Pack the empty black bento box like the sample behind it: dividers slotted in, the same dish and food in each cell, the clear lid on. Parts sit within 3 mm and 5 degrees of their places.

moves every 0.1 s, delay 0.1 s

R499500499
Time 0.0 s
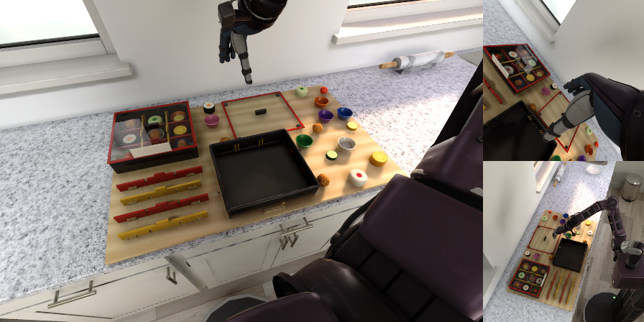C552 R496556357500600500448500585081t513490603i518589604m503590605r489590602l476588586e567501305

R499502499
R499509499e501510500
R499518499e501519500
R499526499e501526500
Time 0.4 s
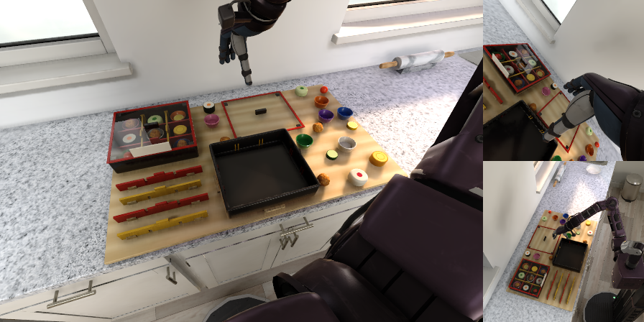C551 R496556357500600500448500585081t513490603i518589604m503590605r489590602l476588586e567500305

R499527499e501526500
R499524499e501525500
R499516499e501521499
hold
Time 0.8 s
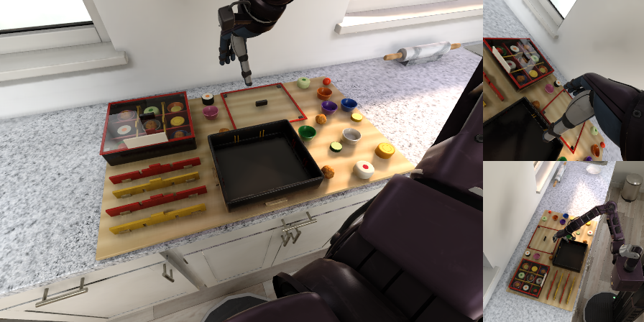C552 R496557357500600500448500585081t513490603i518589604m503590605r489590602l476588586e567500305

hold
hold
hold
R500501499
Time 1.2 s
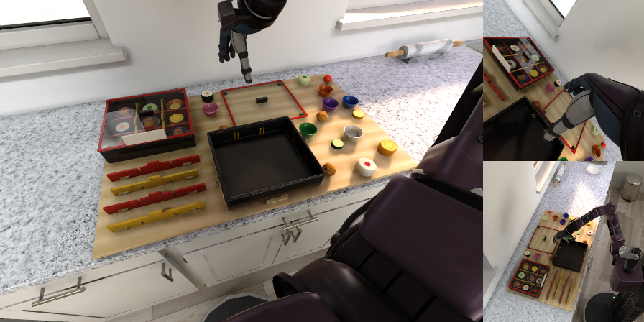C551 R496556357500600500448500585081t513490603i518589604m503590605r489590602l476588586e567501305

hold
Rm500499500
Ri498500500m500484499r500491501l500498501
Ri496500500m500463488r500464495l502480506
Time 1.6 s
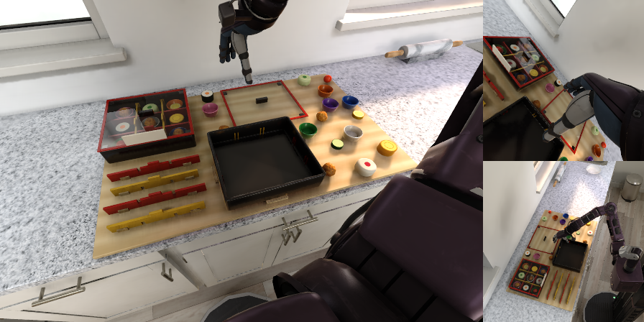C552 R496556357500600500448500585081t513490603i518589604m503588605r489590602l476588586e567501305

Ri496500500m501454468r502447472l505455497
Ri497500500m502466464r502458456l506449473
Rm501485474r502482464l503469461
Rm501496489l502491469
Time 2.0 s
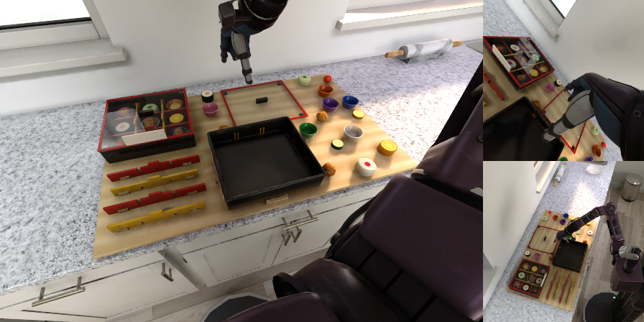C552 R496556357500600500448500585061t513490603i513589604m505538572r491534567l482534572e567501305

Rm500499494l500500489
Rr500500496l500501496
Rr500500498l500500498 B501502494
Rr500500498 B504506480
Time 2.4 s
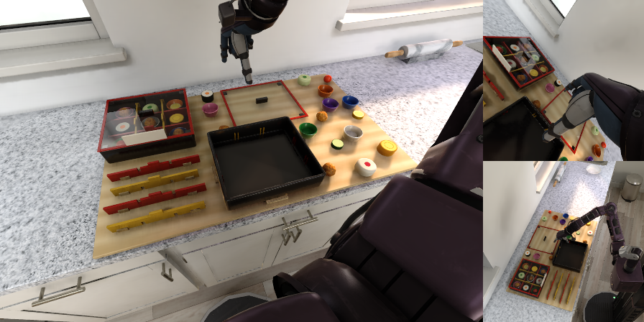C552 R496556357500600500448500585061t513489603i513589604m505536563r491533557l482533551e567501305

Rl501500499 B508511462
B511516446
B513519438
R498500499 B513519437
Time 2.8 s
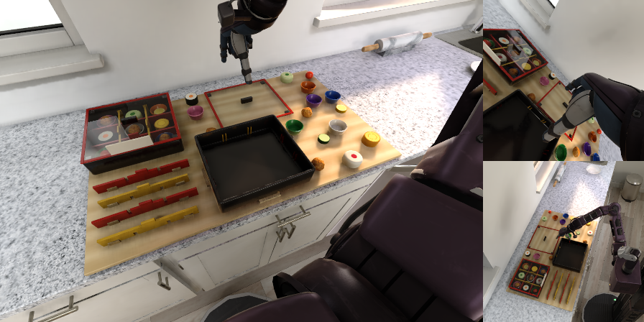C552 R496556357500600500448500585061t513489603i513589604m505536563r492533556l482533550e566501306

B512517444
B509512459
B505506478
hold
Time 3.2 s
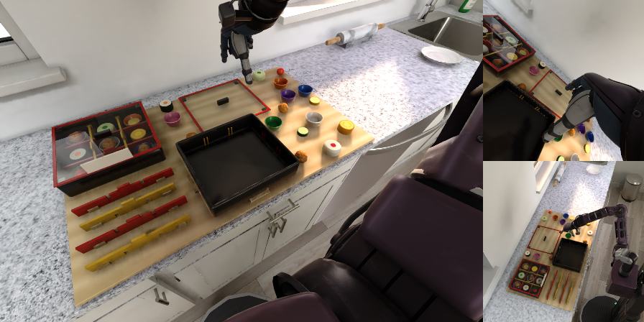C551 R496556358500600500448500585061t513489603i513589604m505536563r492533556l482533550e567501306

hold
hold
hold
hold
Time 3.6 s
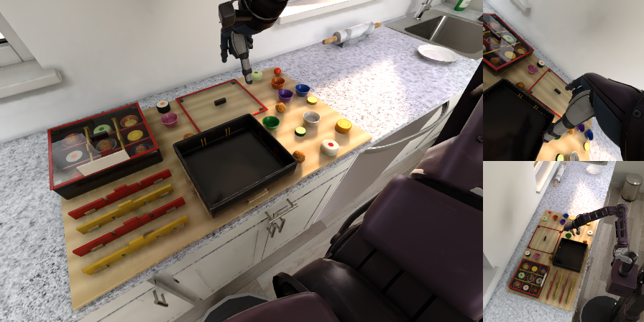C552 R496556357500600500448500585061t513489603i513589604m505536563r492533556l482533550e567501305

hold
hold
hold
R500499499
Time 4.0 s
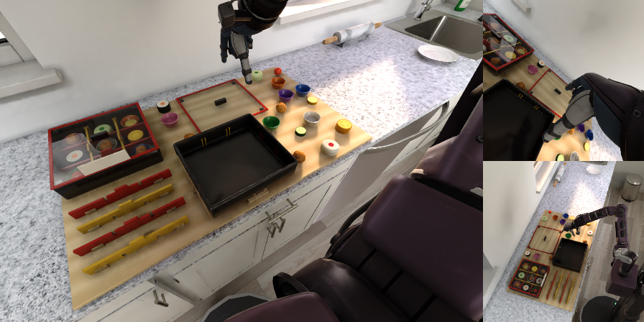C552 R496556357500600500448500585061t513489603i513589604m505536563r492533556l482533550e567501305

R504499501500501501500
R512498504500502502500
R521498508499504503500e517509495
R530499511499505505500e522512492
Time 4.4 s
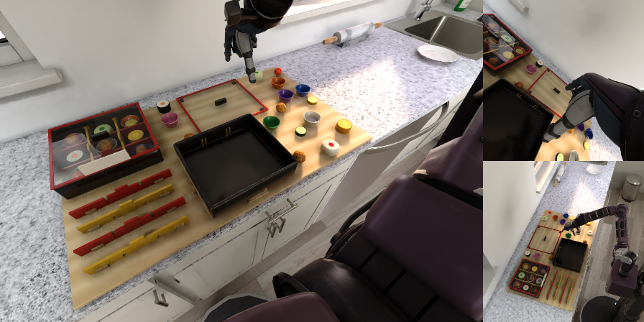C552 R499556359498600500449499586061t513489603i513589604m505536563r492533556l482533550e569502305

R535501512498506506500e527516490
R540505512497506508500e532524490
R542510511496506510500e534531490
R542518510495505512500e535539491
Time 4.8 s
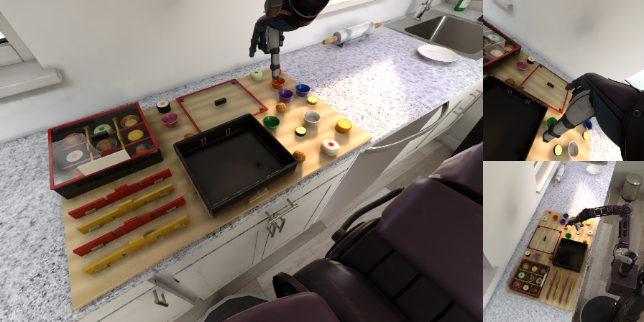C551 R513557363488599497456498590061t513489603i513589604m505536563r492533556l482533550e578509302

R537526508494503513500e532546493
R527534505493500514500e527552497
R514541503492497516500e520559502
R498547501492493517500e511564509
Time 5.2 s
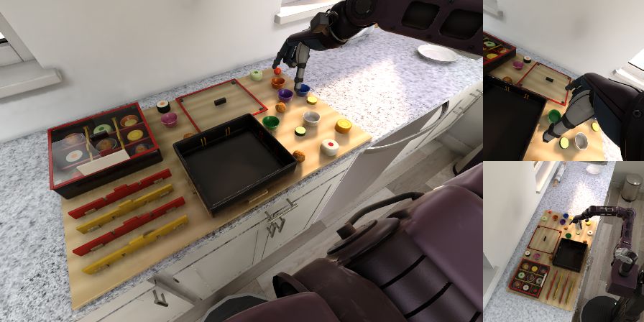C551 R525567366470595489459498591061t513489603i513589604m505536563r492533556l482533550e591525299

R479550498493488517500e501565516
R458549494494484517500e489566522
R439543490495480516500e476562528
R422536485497476515500e463555534
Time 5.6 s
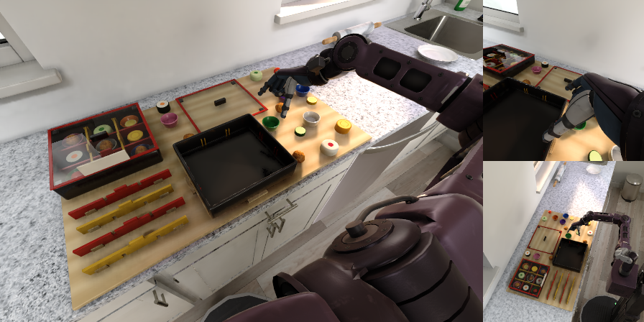C552 R515586365452584474445495583061t513489603i513589604m505536563r492533556l482533550e592550303

R409525479501472513500e452542538
R403516471504470511500e443528540
R400506463507467509500e436515540
R402499457510466506500e430503538
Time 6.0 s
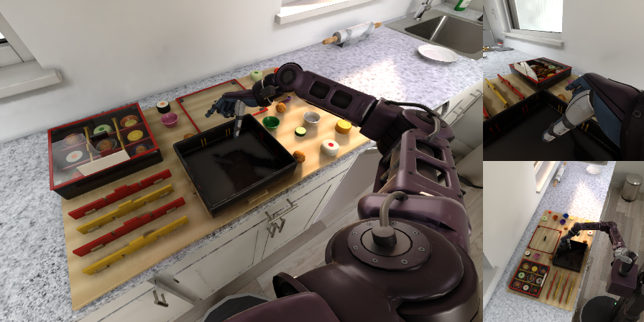C552 R481595355452576456420483557060t513489603i513589604m505536563r492533556l482533550e575568317

R409493453514467504500e428491533
R419491451517468502500e431479526
R430490452519469500500e432470520
R442491455520471497500e436464513
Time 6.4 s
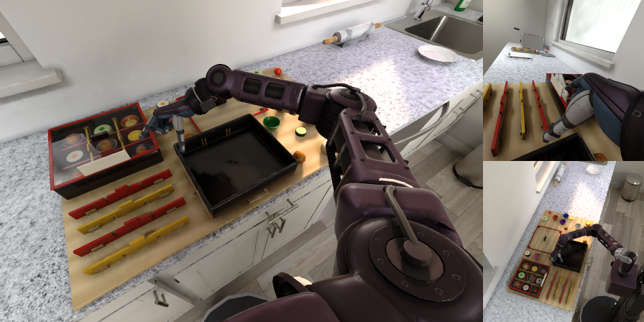C552 R448593338470583453405472513060t513489603i513589604m505536563r492533556l482533550e548566331

R452493460522474496500e440458507
R463495467522477495500
R472496474521480495500
R478496480520482495500e461458492
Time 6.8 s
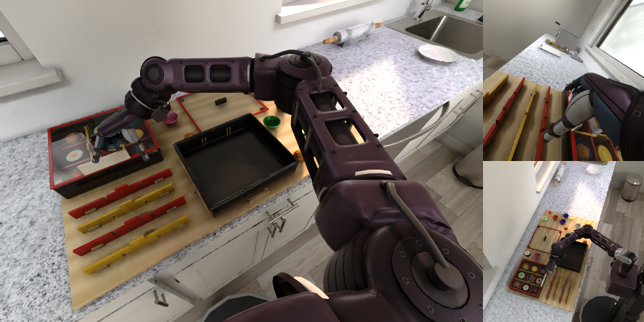C552 R431590324488595471406480473060t513489603i513589604m505536563r492533556l482533550e525551334

R483497486518485496500e467455490
R488496492516489496500e474460489
R492498494513491496500e481478491
R495498497510494497500e486484493
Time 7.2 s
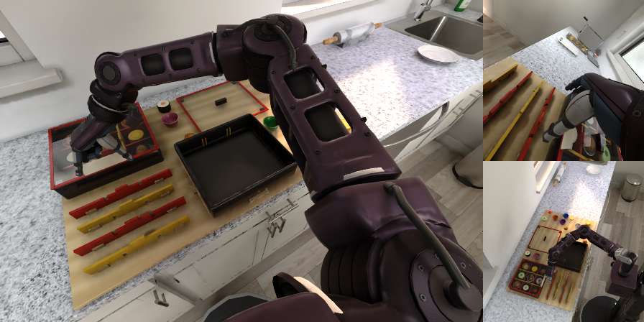C551 R426590320498600493412494452060t513489603i513589604m505536563r492533556l482533550e511537331

R497499498506496498500e492490495
R498499498
R499499498
hold
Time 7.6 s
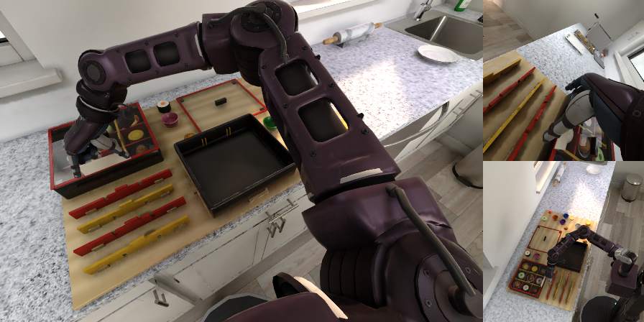C552 R425590320500600500415500448060t513489603i513589604m505536563r492533556l482533550e507532329

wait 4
R500499497
hold
hold
hold
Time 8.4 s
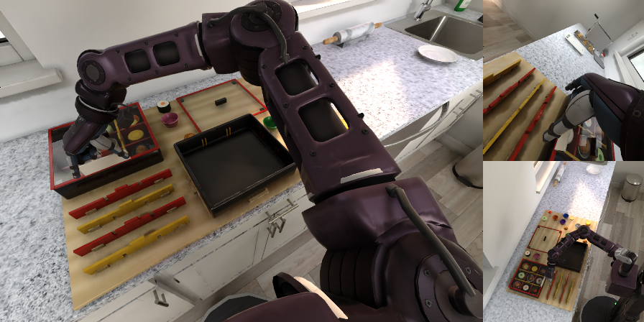C552 R425589320500600500415500448060t513489603i513589604m505536563r492533556l482533550e507532329

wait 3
R499505498t500511501i500489501
R499511498t500512501
R499515498t500514501i500486501
R500515499t500512500i500487500
R500515499i500493500
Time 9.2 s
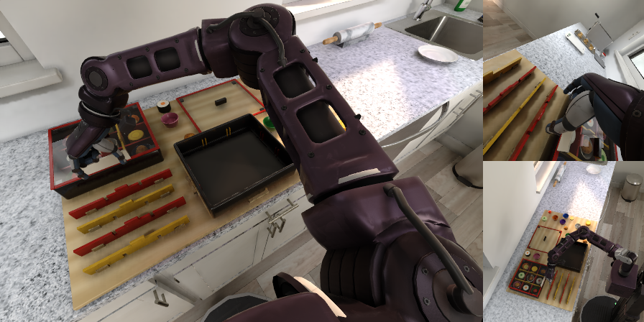C552 R424593320500600500415500448042t513502605i513576605m505536563r492533556l482533550e507534329

R500515499i500496500m500500499r500501499
R500516498t500503500i500497500
R500515498t500503500
R499515498t500501500e498506500
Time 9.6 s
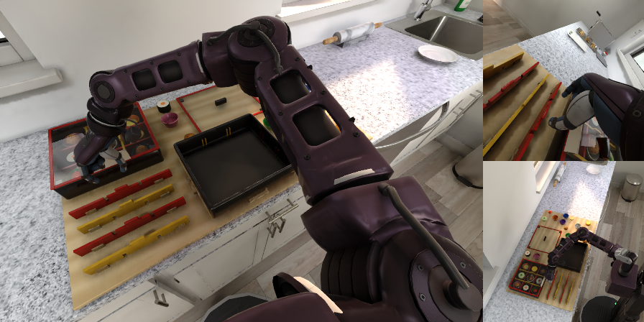C552 R424599320500600500415500448029t513510605i513568605m505536562r492534555l482533550e506538329

R499515499t500506499i500493499m500500499r500500499l500500499e497504499
R499515499t500502500i500498500m501500500r500499500l500501500e499507500
R500515499501500501500i500501500m500500501l500500501e499509501
R500515499t500498500r500500501l500500501
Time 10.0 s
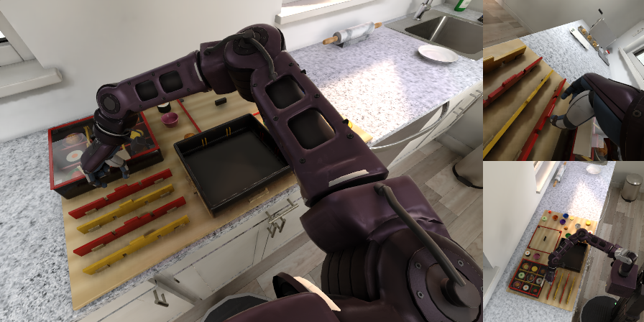C552 R424605320500600500415500448022t513515604i513562605m505536562r492534555l482533549e505540329

R500517499t500499500
R500513499
R500509498
hold
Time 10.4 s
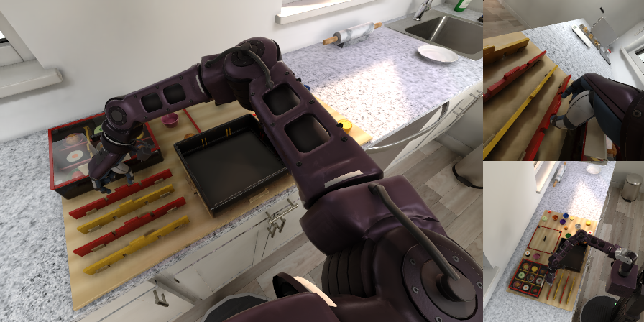C552 R424611320499600500415500448025t513513604i513565605m505536563r492534556l482533550e505545330

R500501498
hold
R499500499
hold
hold
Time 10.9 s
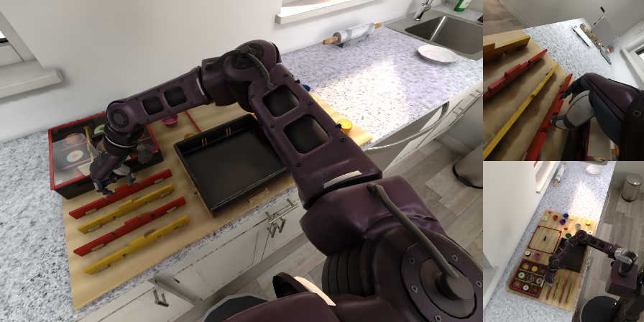C552 R424612320499600500415500448025t513513604i513565605m505536563r492534556l482533550e505545330

hold
Rt500505500i500495500
hold
Rt500505500
Rt500504500i500496500
Rt500504500i500496500
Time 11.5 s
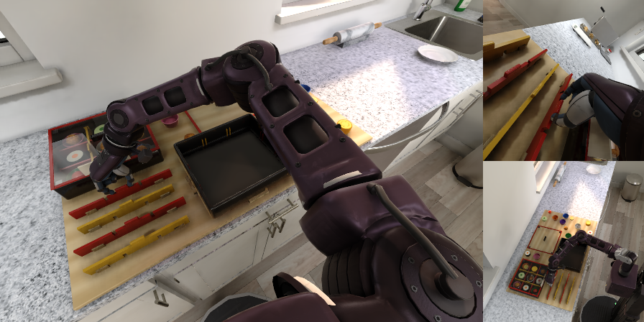C552 R424612320499600500415500448019t513517604i513561605m505536563r492534556l482533550e505545330

Rt500504500i500496500
Rt500502500i500498500
Rt500506499i500494499m500500498r500500498l500500498
Rt501510497i501490497m500500497
Rr500500497l501500498
R500499499t501511497i501489497m500500497l501500498
R500497498i501489498r500500498
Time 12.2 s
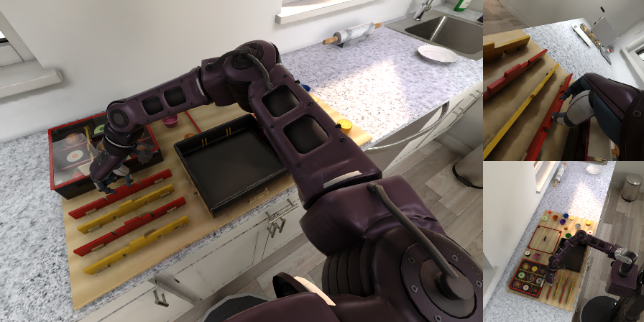C552 R424612320499600500415500448014t513520604i513558605m505536560r492534553l482533548e505545330

R500493498m500500497r500500498l500500498
R500488498r500500498l500500498
R500482499m500500497r500500498
R500476499r500500498l500501498
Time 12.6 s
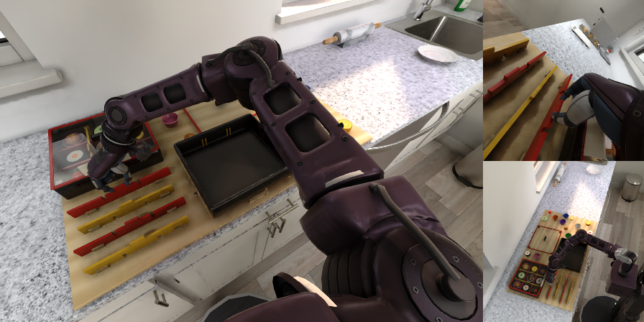C552 R424609320499600500415500448014t513520604i513558605m505536556r492533551l482533546e505544330

R499473499
R499472498m500501498r500501498l500501498e501482498
R505471501500500499500e506481499
R515470506e516480501
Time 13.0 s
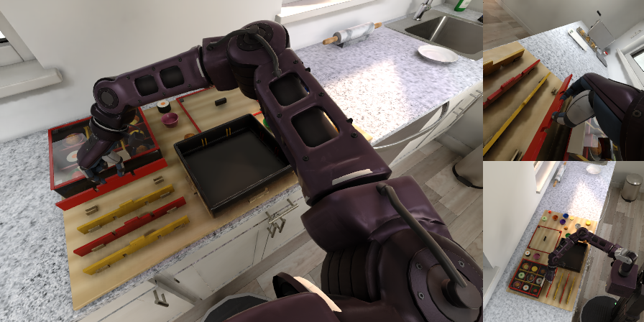C552 R424599320499600500415500448015t513520604i512558605m505537554r492534549l482534544e506539329

R528475513e529486505
R541483520t500511498r500501499l500501499e540493508
R549491524e547498508
R551495526e548502506
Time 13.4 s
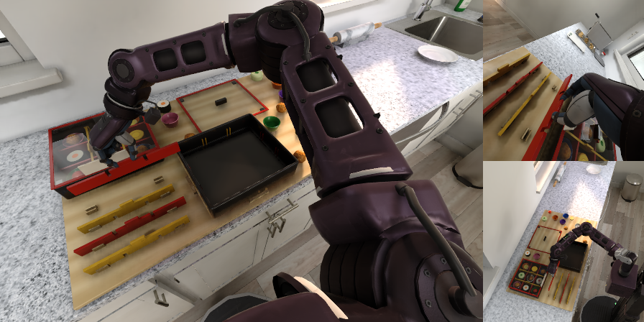C552 R436591326500600500415500448015t513520604i512558605m505537553r492535548l482535543e516533331

R551498525e548503503
R551499525r499501500e545505501
R551499525e542506499
R551499526e541508497
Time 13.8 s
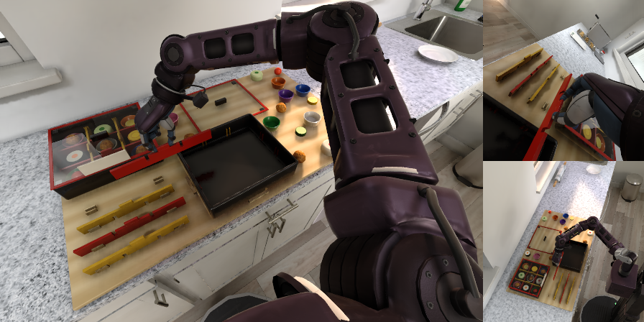C552 R456590336500600500415500448015t512520604i512558605m505537553r492536547l482535542e534534333

R551499525e539507495
R551500525e537507493
R549501524e532508493
R546502523e527508493
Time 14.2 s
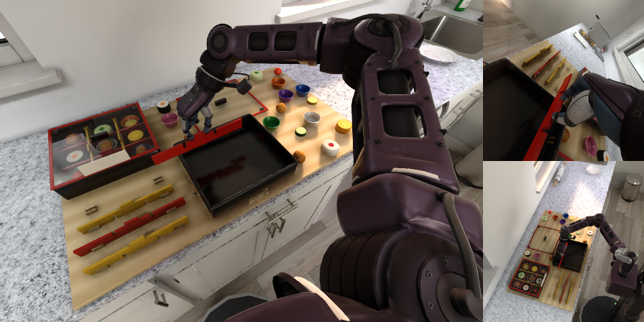C552 R475590346500600500415500448015t512520604i512558605m505537553r491536547l482535542e550537331

R536506518e520506494
R524511511500500499500
R511513505
R504511501
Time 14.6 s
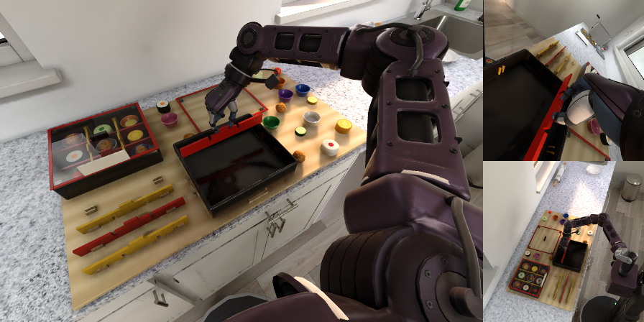C552 R488593353500600500415500448015t512520604i512558605m505537553r491536547l482535542e558539328

R500506500
hold
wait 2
Rl501499501
hold
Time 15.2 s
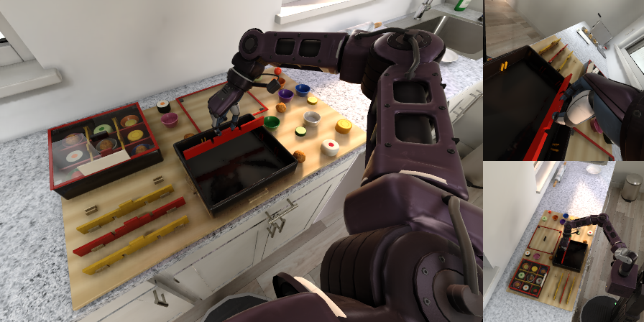C552 R489596353500600500415500448015t512520604i512558605m505537553r491536547l482535543e558541328

hold
Rl501499501
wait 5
R500502498498500503500
R500504497497501506500
R500505497
R500504498
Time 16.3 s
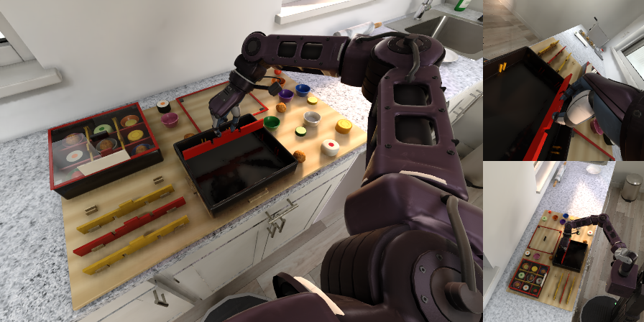C552 R489597353496600498415495448015t512520604i512558605m505537553r491536548l483534544e559542328

R500503499500500501500
R501502500
R502501500
R502500500500500499500
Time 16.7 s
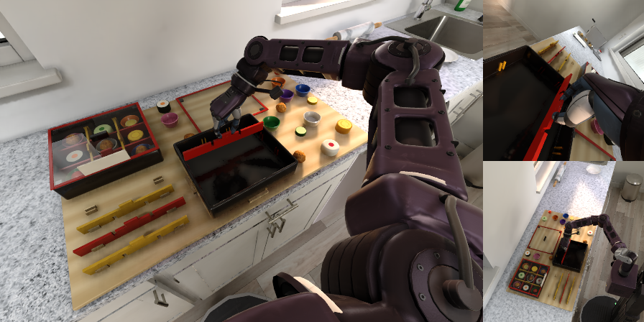C552 R489598353494600497415494448015t512520604i512558605m505537553r491536548l483534544e560543328

R500501499501500498500
hold
R498501498502500498500
R499501498
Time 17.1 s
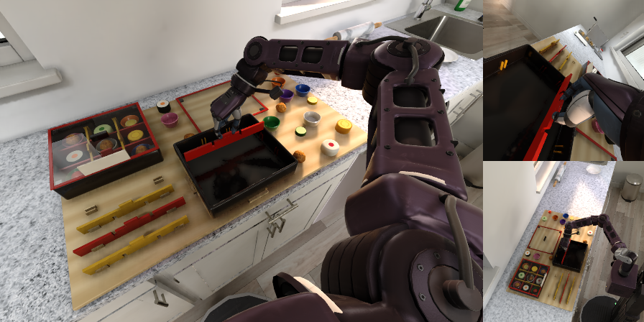C552 R489599353496600498414496448015t512520604i512558605m505537553r491536548l483534544e560543328

R498501498
R498501498500500499500
R498502498
R499503498
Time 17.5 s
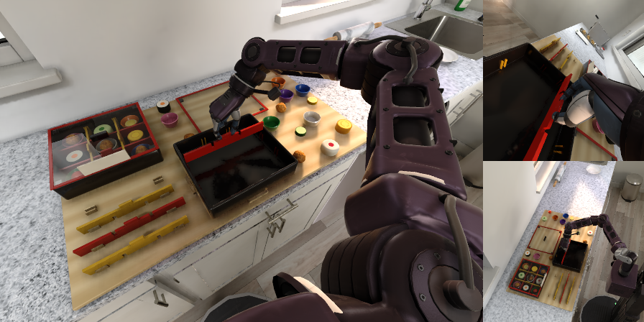C552 R489599353498600499414497448015t512520604i512558605m505537553r491536548l483534544e559543328

hold
hold
hold
hold
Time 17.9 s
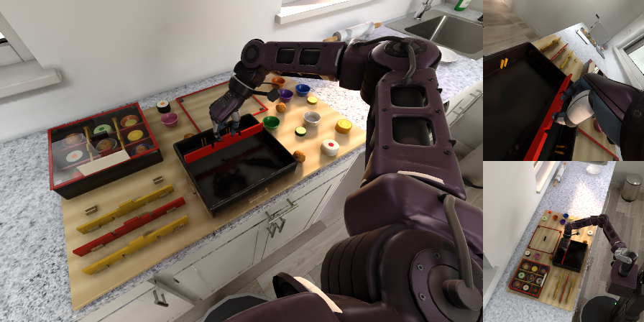C552 R489600353498600499414498448015t512520604i512558605m505537553r491536548l483534544e559543328

hold
R500503498501500500500
R500506498
R499507498
R499506499
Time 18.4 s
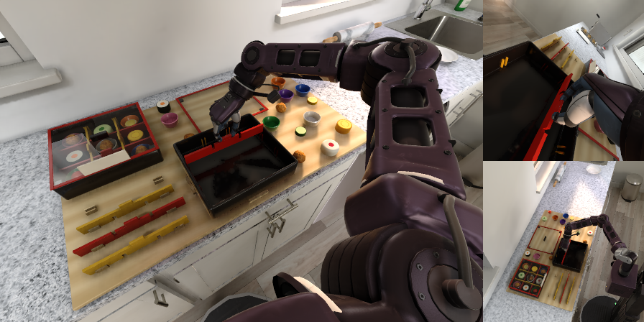C552 R489601353498600500414498448015t512520605i513557605m505537553r491536548l483534544e559544328

R499504499
R499503499
R499502499
hold
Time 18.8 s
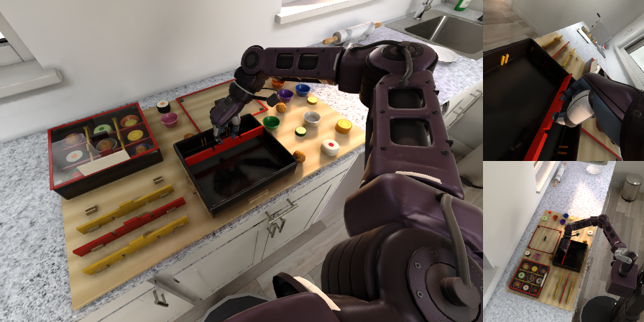C552 R489603353498600500414498448015t512520605i513557605m505537553r491536548l483534544e559545329

R499501498
R500501498
R500502498
hold
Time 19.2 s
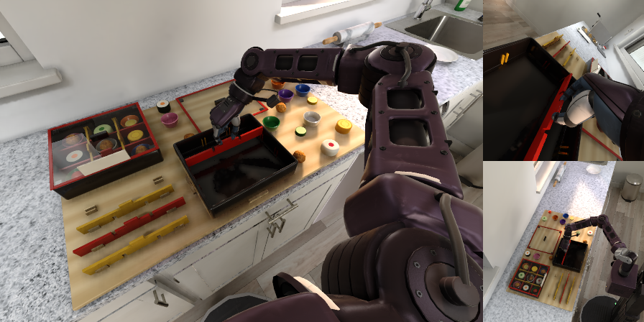C552 R489604353498600500414498448015t512520605i513557605m505537553r491536548l483534544e559545329

R499501499
hold
hold
hold
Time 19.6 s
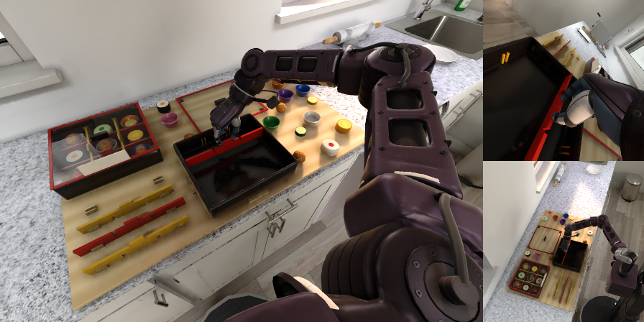C552 R489605353498600500414498448015t512520605i513557605m505537553r491536548l483534544e559545329

hold
R499501499500500499500
R499504499
R499508498
R500511498500500499500
R500511498
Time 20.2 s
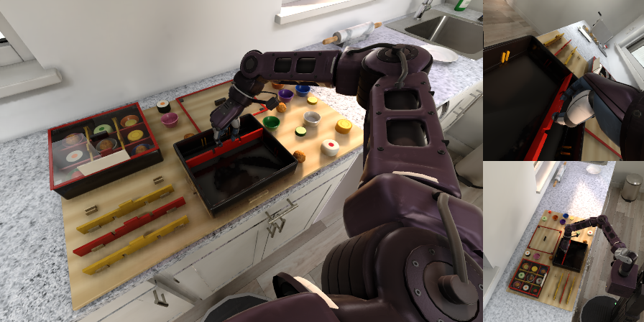C552 R489606353499600500414499448015t512519605i513557605m505537553r491536548l483534544e558546329

R499509498
R499506499
R500504499e499498500
R500502499
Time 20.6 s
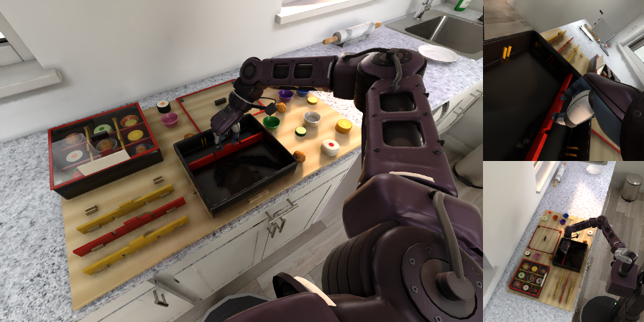C552 R489610353499600499414499448015t512519605i513557605m505537553r491536548l483534544e558548329

hold
hold
hold
hold
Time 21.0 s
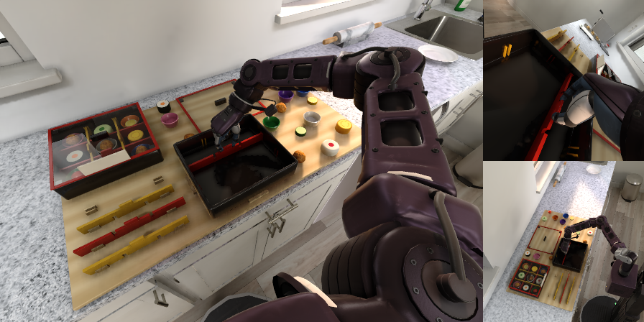C552 R489611353499600499414499448015t512519605i512557605m505537553r491536548l483534544e557547329

Rt501506499i501495499l500500501
Rt499500500i500499500l500500501
Rt500498500i500502500l501500500
Rt500496500i500504500l500500499
